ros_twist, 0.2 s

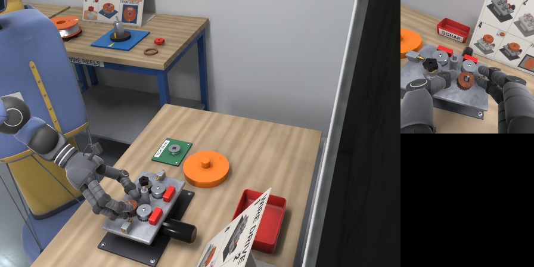R 798 48 108, 70 42 -58, 63 -74 22, 45, tips 0 -34 177, 15 33 178, -15 33 178. Base. Camera 1440 -158 809, -65 45 -61, 61 79 -6

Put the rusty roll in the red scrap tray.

twist: {linear: {x: -0.003, y: 0.000, z: -0.040}, angular: {x: 0.00, y: 0.00, z: 0.00}}
gripper: {position: 0.045}
thumb: {thumb_x: 0.000, thumb_y: 0.000, thumb_z: 0.000}
index: {index_x: 0.000, index_y: 0.000, index_z: 0.000}
middle: {middle_x: 0.000, middle_y: 0.000, middle_z: 0.000}
cmd_vel: {linear: {x: 0.000, y: 0.000}, angular: {z: 0.00}}
